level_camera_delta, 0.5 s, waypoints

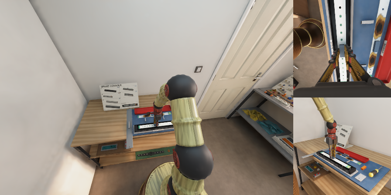R 95 831 533, 0 100 0, -14 0 99, 17. Camera 901, 0 67 74, 100 0 0

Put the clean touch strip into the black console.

R499520499500500500483
